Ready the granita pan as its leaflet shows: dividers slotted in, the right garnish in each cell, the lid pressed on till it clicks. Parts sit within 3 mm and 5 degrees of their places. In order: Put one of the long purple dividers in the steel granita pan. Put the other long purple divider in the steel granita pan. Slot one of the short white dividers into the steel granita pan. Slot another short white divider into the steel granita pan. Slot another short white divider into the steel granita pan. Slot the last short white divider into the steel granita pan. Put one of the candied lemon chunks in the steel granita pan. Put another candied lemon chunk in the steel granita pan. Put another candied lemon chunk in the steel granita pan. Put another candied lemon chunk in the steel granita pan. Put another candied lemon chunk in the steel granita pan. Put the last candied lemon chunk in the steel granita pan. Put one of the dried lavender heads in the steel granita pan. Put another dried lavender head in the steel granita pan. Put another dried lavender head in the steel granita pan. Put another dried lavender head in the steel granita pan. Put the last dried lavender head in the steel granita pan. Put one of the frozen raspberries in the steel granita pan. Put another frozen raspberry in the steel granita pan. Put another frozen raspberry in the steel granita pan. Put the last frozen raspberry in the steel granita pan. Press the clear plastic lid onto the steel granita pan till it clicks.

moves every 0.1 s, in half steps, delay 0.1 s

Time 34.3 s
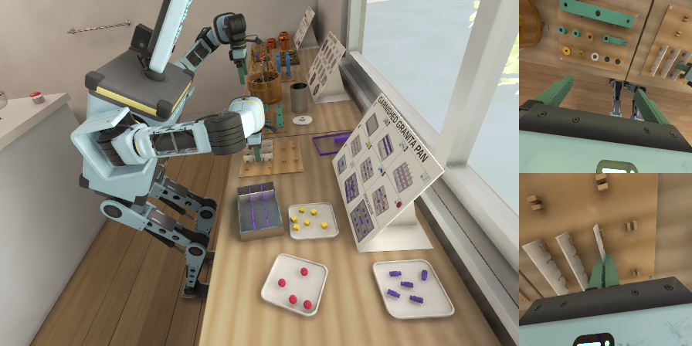C537 R479666480500600500496500400002e466592406 L469609556500600500495500400110e428577618

hold
R500488498500500500497
R500470498
R500454500
R500446500500500500504
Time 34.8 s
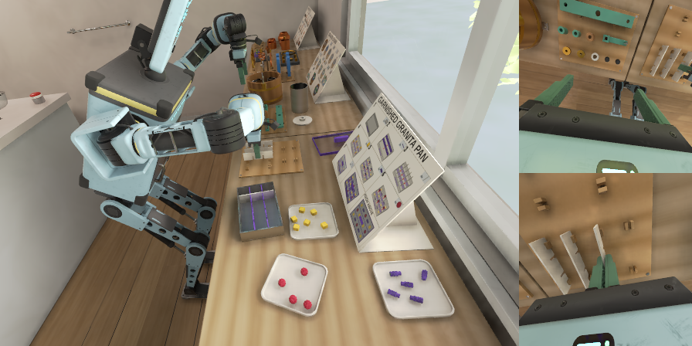C537 R479661479500600500496500400002e466590405 L469609556500600500495500400110e428577618

R500448484500498498500
R501462454
R501478423500496498500
R501490407500494498500e468490413
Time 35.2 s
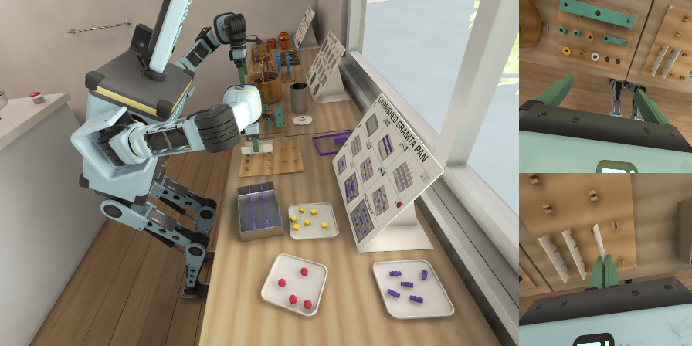C537 R479651473501600500498500400002e464585400 L469609556500600500495500400110e428577618

R502496401501494496500e460492409
R502498401499494496500e456502411
R502500399498494498500e450504412
R503500397498494498500
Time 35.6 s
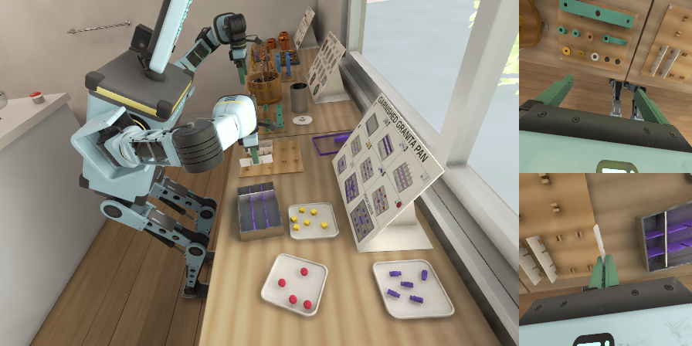C537 R479651451504600500503500400002e455584380 L469609556500600500495500400110e428577618

R502498399501494496500
R502500399501494496500
R502500401499494496500
R502500403499496496500e432510442
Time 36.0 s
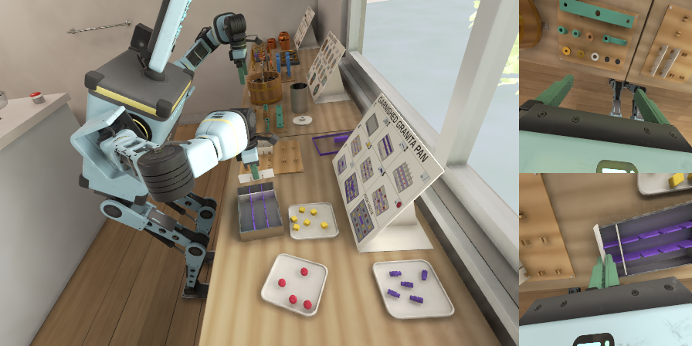C537 R479650428507600501507501400002e441586362 L469609556500600500495500400110e428577618

R501506419498496498500e442506455
R502516446
R500518470498498500500
hold
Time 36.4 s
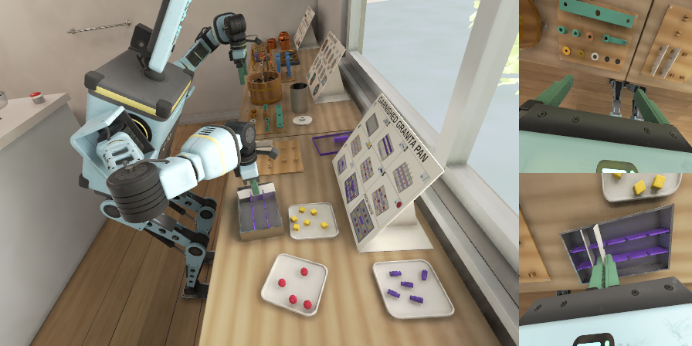C537 R479653413508600501510500401002e429589352 L469609556500600500495500400110e428577618

R500502498
hold
hold
R500508502
R500514502
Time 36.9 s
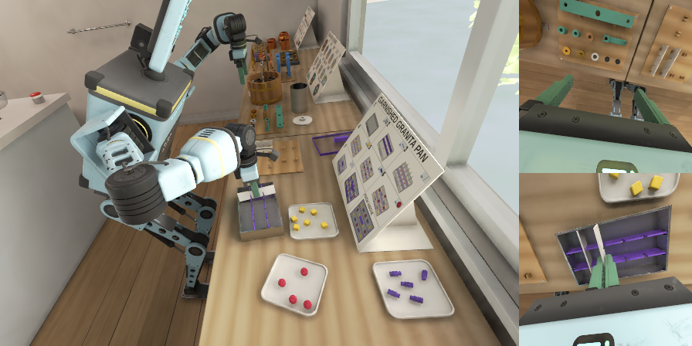C537 R479653412508600500510499401002e428589351 L469609556500600500495500400110e428576618

R500516502
R498516500
R496510499
R494506499502502502500
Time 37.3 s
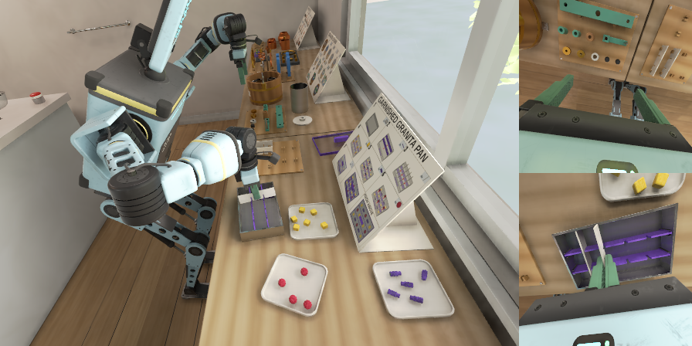C537 R479657412508600500511499401002e428591351 L469609556500600500495500400110e428576618

R496508499501502508500
R500512500498500516500
R502516500
R502518500499500504500
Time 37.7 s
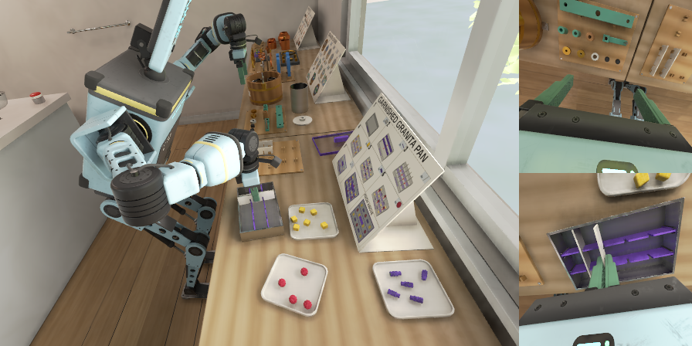C537 R478659412502600500510500400002e430591352 L469609556500600500495500400110e428576618

R502520500
R502522500
R500522500
R500518500
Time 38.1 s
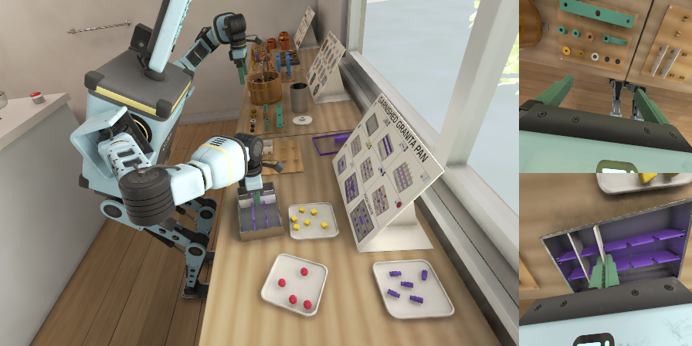C537 R478664412500600500510500400002e431594353 L469609556500600500495500400110e428576618

R500514500
R500512500
hold
hold
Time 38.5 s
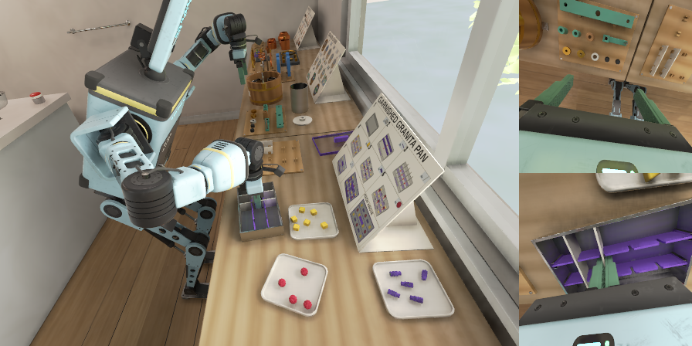C537 R479666412500600500510500400002e432595353 L469609556500600500495500400110e428576618

R500506500500500500520
hold
R500504500
hold
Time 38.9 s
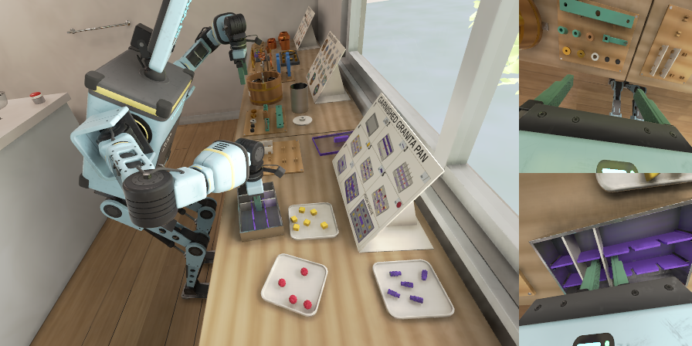C537 R479667412500600500510500400022e432595353 L469609556500600500495500400110e428577618

R500490500
R500474500
R498462500e494480497
R500454500e492476497 Le500498498
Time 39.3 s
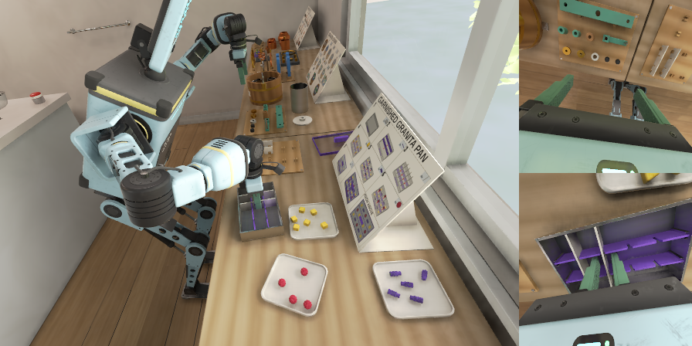C537 R478663412500600500510500400022e431594353 L469609556500600500495500400110e428576618

R500454516e505476507
R499462546500502500500
R499472575500504500500
R501484593500504500500
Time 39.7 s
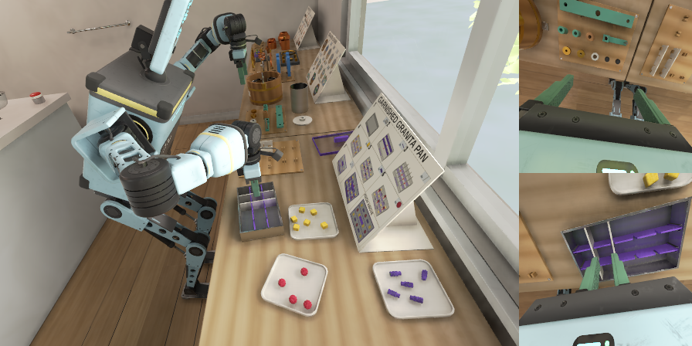C537 R478654419501600500509500400022e433589355 L469609556500600500495500400110e428577618

R499492603500504502500
R499494605502504500500e566484576
R499494603502506500500e559482579
R499494603500506500500
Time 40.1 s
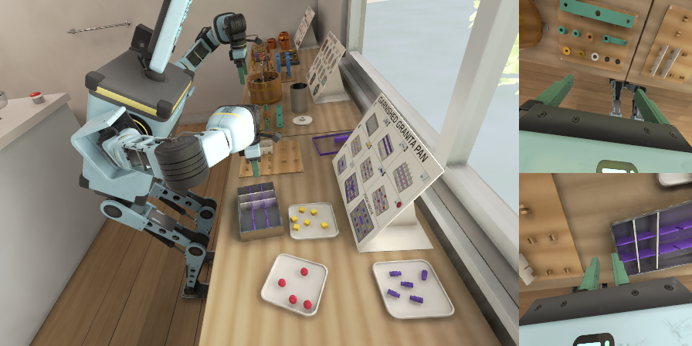C537 R479652442500600500505500400022e448586369 L469609556500600500495500400110e428576618

R497494603500504500500
R499492603502504500500
R500494601502506500500e536490588
R499492603
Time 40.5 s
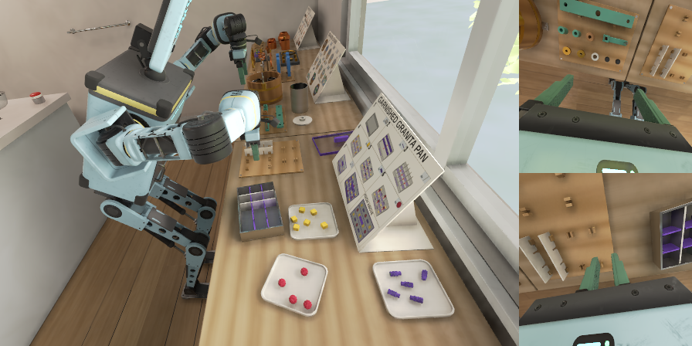C537 R479651464500600500501500400022e459584388 L469609556500600500495500400110e428576618

R500494601500504498500
R500498597502504500500
R501504581502504500500
R500512557
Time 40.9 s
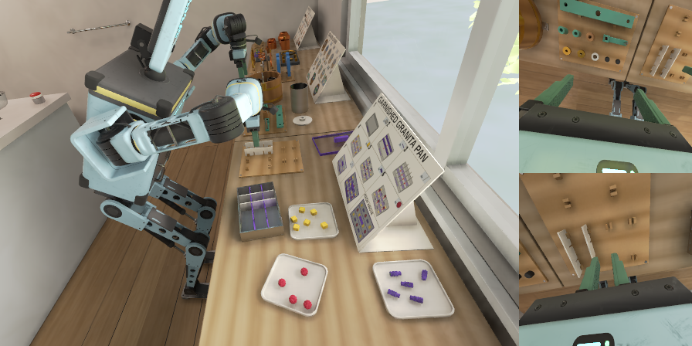C537 R479650486500600500498500400022e465583408 L469609556500600500495500400110e428576618

R499512532500502498500
R500506512
hold
hold
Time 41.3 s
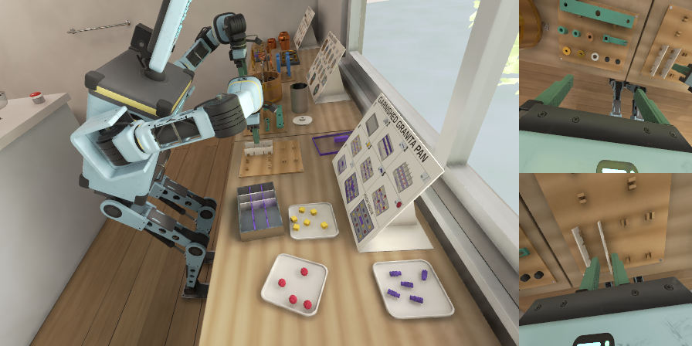C537 R479652492500600500496500400022e467585417 L469609556500600500495500400110e428576618

hold
R500518498
R500536498
R498546500500498502500
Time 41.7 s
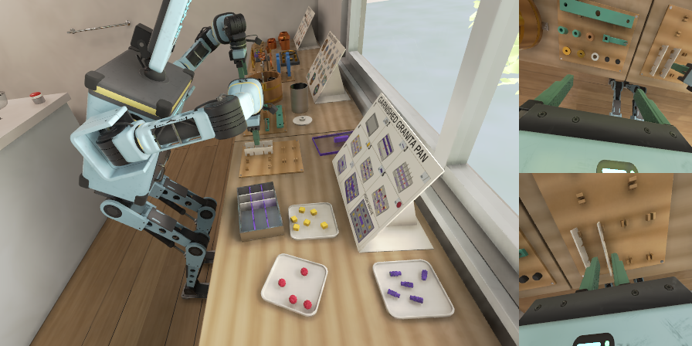C537 R479654492501600500497500400022e467586417 L469609556500600500495500400110e428576618

R498548500e503520507
R500544500
R500534500
R500520502
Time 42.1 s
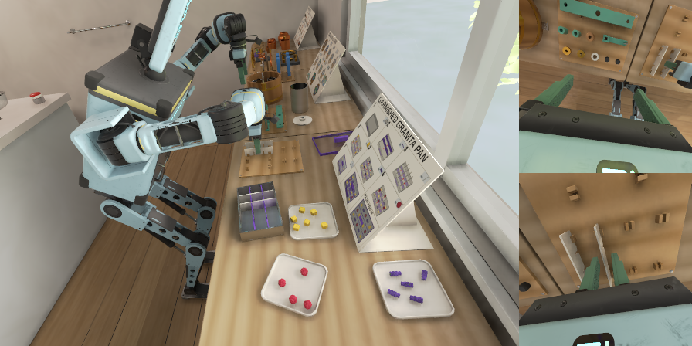C537 R479664492500600500497500400022e467590418 L469609556500600500495500400110e428576618

hold
R500500500
hold
R500500498500500500494
hold
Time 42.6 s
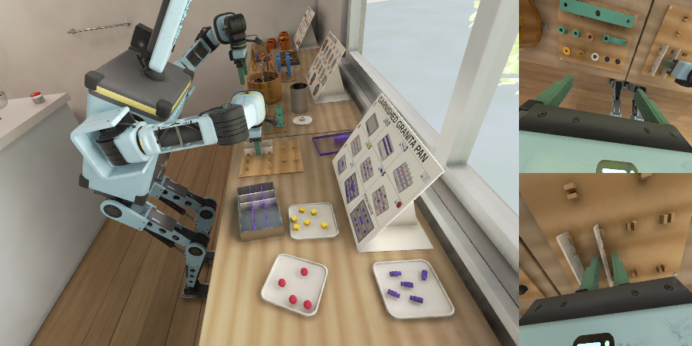C537 R479666492500600500497500400022e468592418 L469609556500600500495500400110e428576618

R500500500500500500494
hold
R500500500500500500497
hold
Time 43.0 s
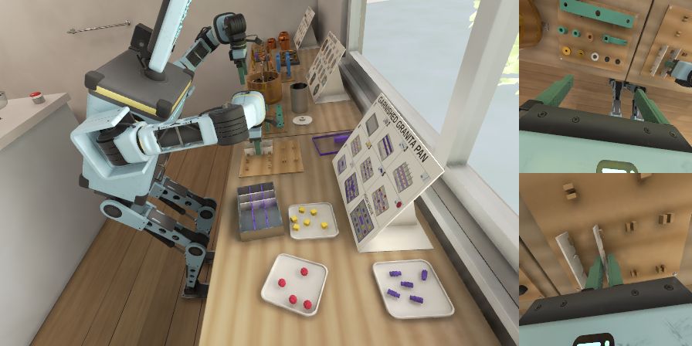C537 R479666492500600500497500400010e468592418 L469609556500600500495500400110e428576618

R500500500500500500497
hold
R500496500
R500480500
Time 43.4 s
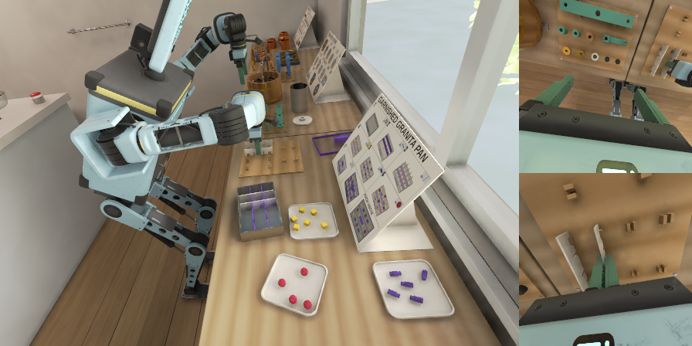C537 R479666492500600500497500400002e468592418 L469609556500600500495500400110e428576618

R500462500
R500448500500500500504
R501444494
R501454468
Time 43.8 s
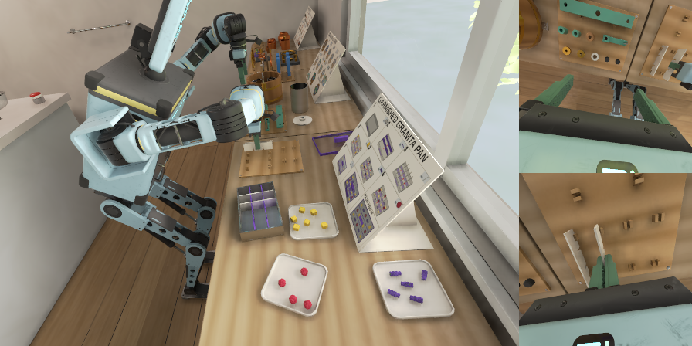C537 R479658492500600500497500400002e467588417 L469609556500600500495500400110e428576618

R501470437500498498500
R502486413500496498500e484484415
R502494403500496498500e477486406
R502498399500496498500
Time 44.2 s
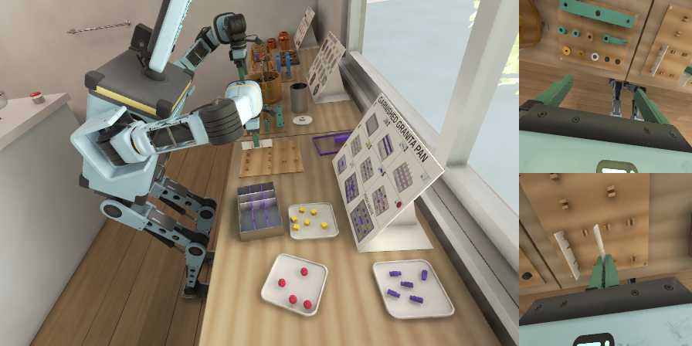C537 R479651480501600501499501400002e465583404 L469609556500600500495500400110e428576618

R503500397498496498500
R502500399498496498500
R502500399498496498500
R503500397500496498500e446502411
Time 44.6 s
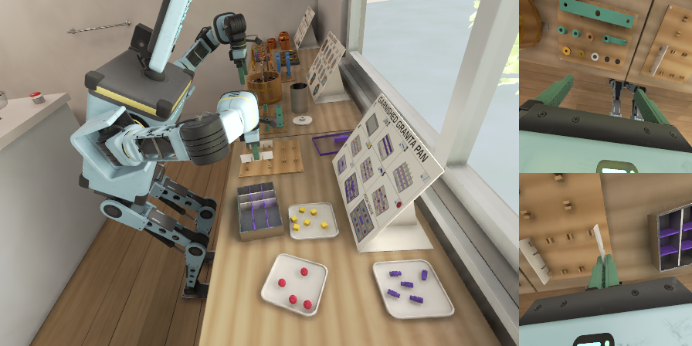C537 R479651458503600501502501400002e457584384 L469609556500600500495500400110e428576618

R503500397500496498500e441504417
R502498399498496498500e438506422
R502498401498496498500e436510428
R502500399499496496500e431512434
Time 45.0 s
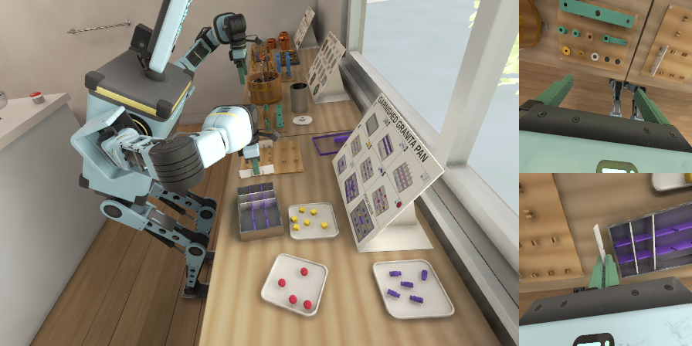C537 R479651435505600501505501400002e444585365 L469609556500600500495500400110e428576618

R502502399499496496500e428512439
R502500403
R503502409498496498500
R502512430
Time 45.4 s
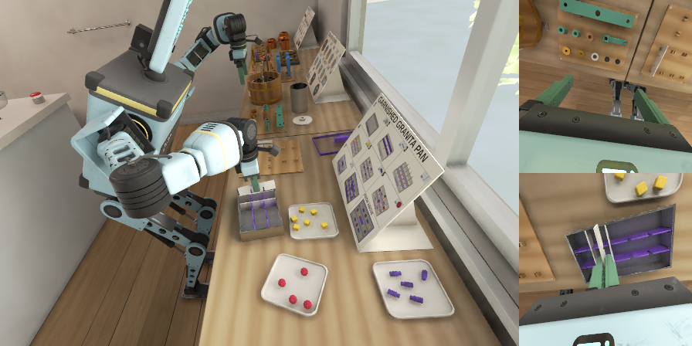C537 R480651413507600501508501400002e428588352 L469609556500600500495500400110e428576618

R502518456
R501512480
hold
hold
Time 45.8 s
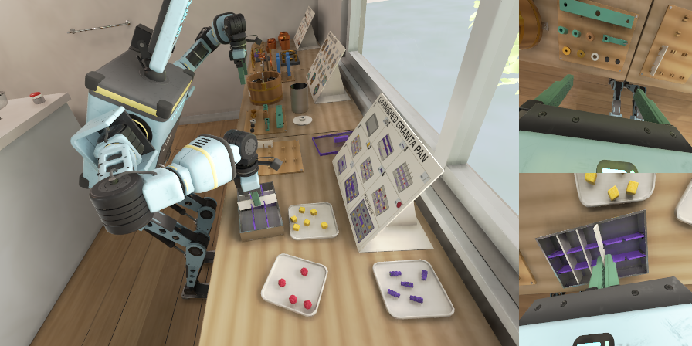C537 R480653402508600501510500400002e421591347 L469609556500600500495500400110e428576618

hold
hold
R502508502
R503516505500498498500
R501518504
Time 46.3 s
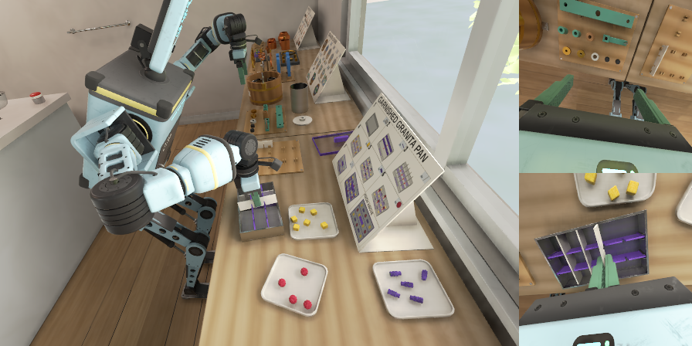C537 R480654402508600500510500400002e421591347 L469609556500600500495500400110e428576618

R498514502
R496510499
R494506499500500502500
R496508499499500510500
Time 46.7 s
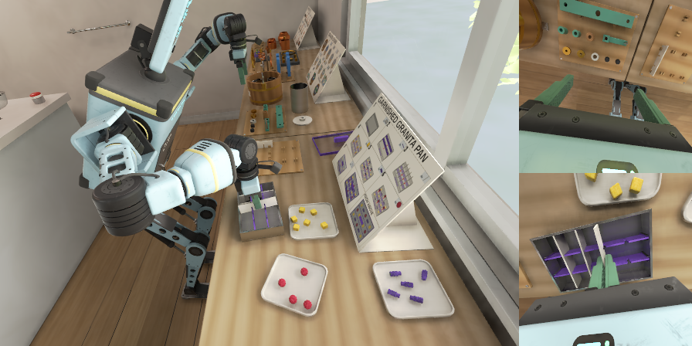C537 R479657402509600501511500401002e421593347 L469609556500600500495500400110e428576618

R500512500498500516500
R502516500498500512500
R502518500
R502520498
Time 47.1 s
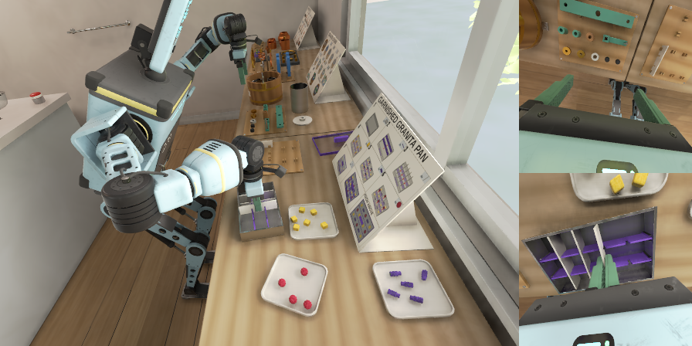C537 R479660402500600500511500401002e425593349 L469609556500600500495500400110e428576618

R500524500e506500503
R500522500
R500516500
R500516500
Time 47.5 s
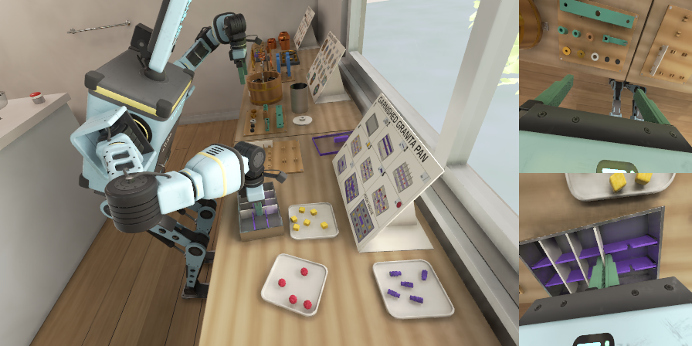C537 R479665402500600499510499401002e426593349 L469609556500600500495500400110e428576618

R500512500
R500506500
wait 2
R500506500500500500520
hold
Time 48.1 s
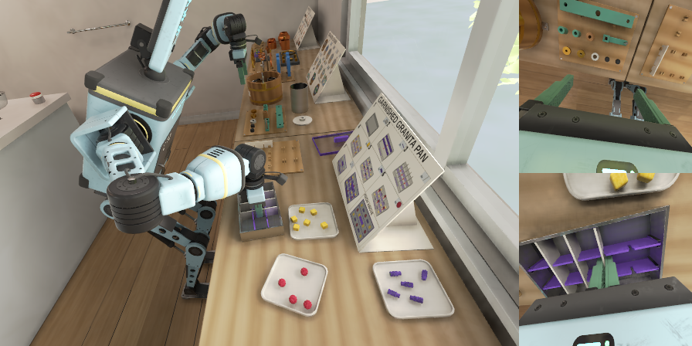C537 R479666402500600499511499401002e426594349 L469609556500600500495500400110e428576618

hold
hold
R500490500
R500474500
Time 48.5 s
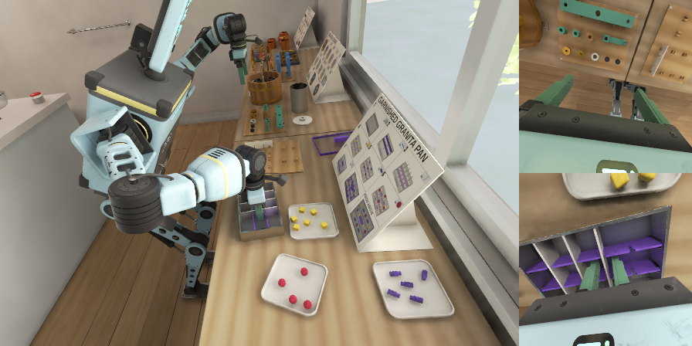C537 R479667402500600499511499401022e426594350 L469609556500600500495500400110e428576618

R500460500
R500452500
R500456516
R499464546500502500500
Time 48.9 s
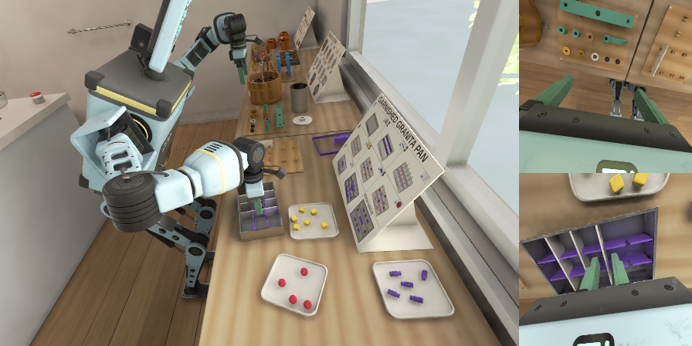C537 R479659402500600499510499401022e425592349 L469609556500600500495500400110e428576618

R499476577500504500500e548480533
R499486595500504500500e562476547 Le504506499
R498492601500504500500e567482556
R497494603e568486564
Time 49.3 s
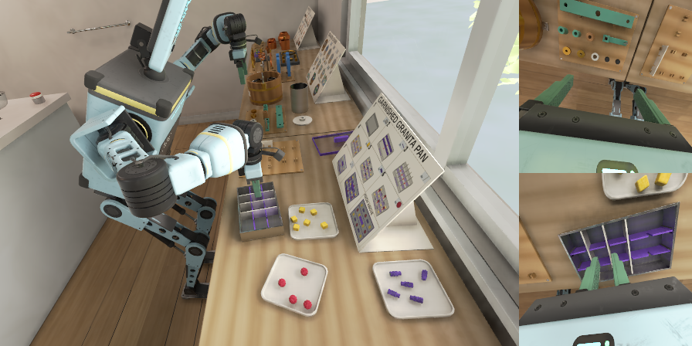C537 R480653417500600499508499400022e434588356 L469609556500600500495500400110e428577618

R497494603502504500500e565484570
R498496601
R497496603502504500500
R497496605
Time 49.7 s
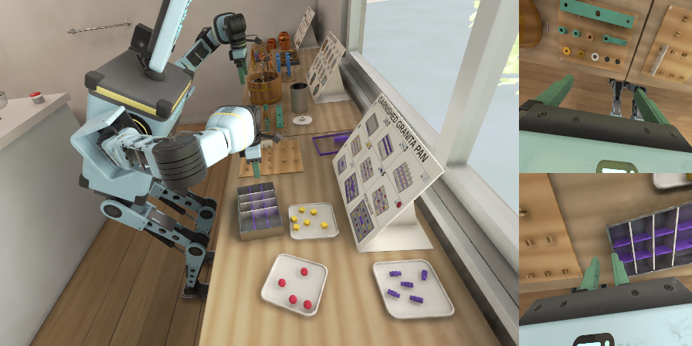C537 R479652440500600499506499400022e449585370 L469609556500600500495500400110e428577618

R497494603502504500500e548490590
R497494603e542490591
R500494601500504500500e535490592
R499494603500504500500
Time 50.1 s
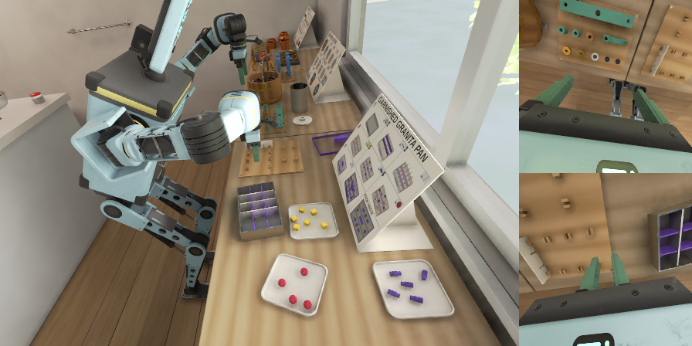C537 R479651466500600500502500400022e462582395 L469609556500600500495500400110e428577618

R499494603502504500500
R497494603502504500500
R498496599
R499498595500502498500
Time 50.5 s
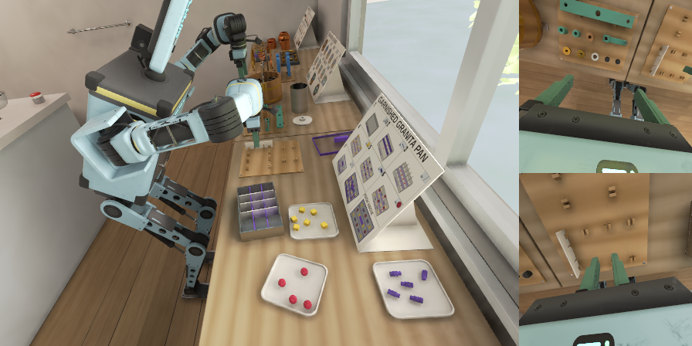C537 R479650486500600500499500400022e466583411 L469609556500600500495500400110e428577618

R499504579502504498500
R498514556e499504552
R499516532e499504536
R500508512500500500500
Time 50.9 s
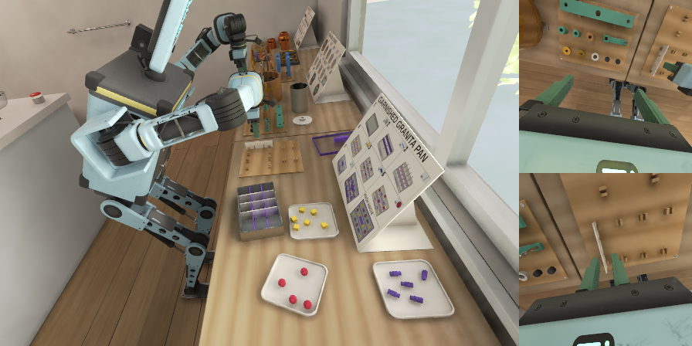C537 R479651503500600500497500400022e466584427 L469609556500600500495500400110e428577618

hold
hold
hold
hold
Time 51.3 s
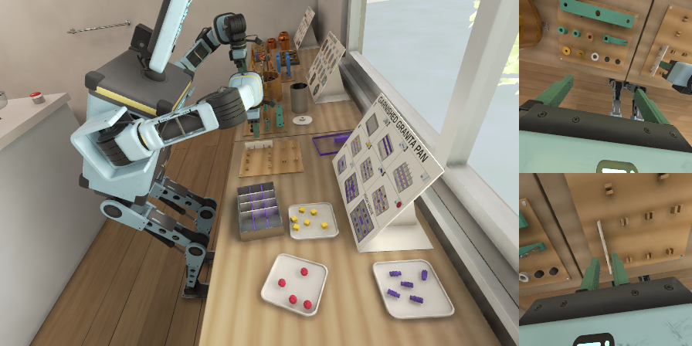C537 R479652505500600500497500400022e466585429 L469609556500600500495500400110e428577618

R502516500
R502534500
R500546500
R500548500500502500500
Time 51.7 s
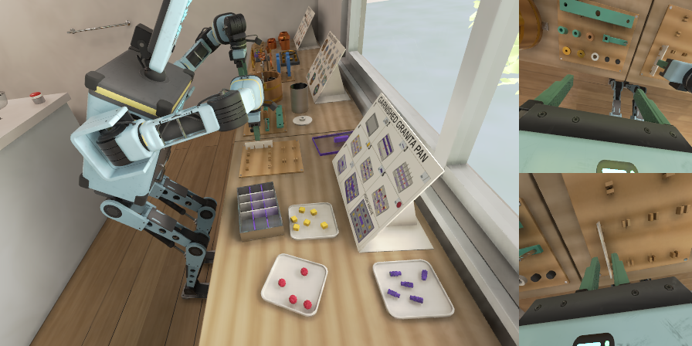C537 R479657505500600500497500400022e467587429 L469609556500600500495500400110e428577618

R502542500
R500532500
R500518500
hold
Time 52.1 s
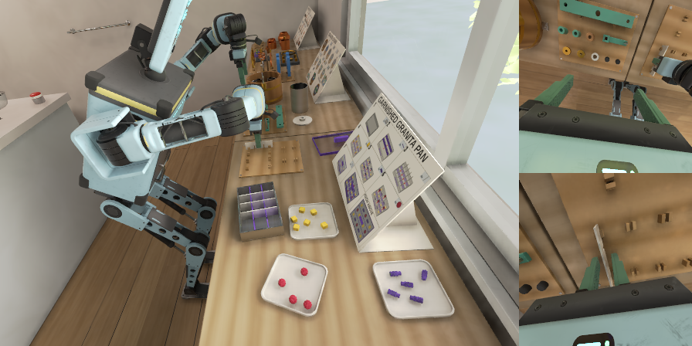C537 R479665505500600500496500400022e467592430 L469609556500600500495500400110e428577618

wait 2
R500500500500500500494
hold
R500500500500500500494
R500500500500500500494
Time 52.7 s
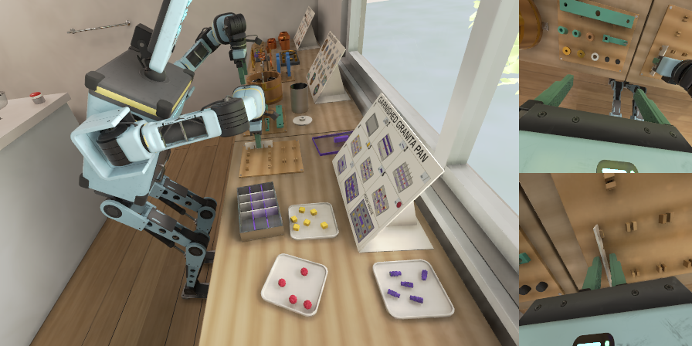C537 R479665505500600500496500400016e467592430 L469609556500600500495500400110e428577618

hold
R500500500500500500497
hold
R500500500500500500497
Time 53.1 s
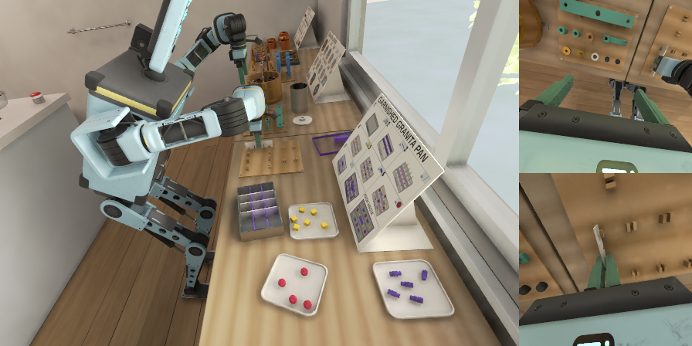C537 R479665505500600500496500400005e467592430 L469609556500600500495500400110e428577618

hold
hold
R500490500
R500472500
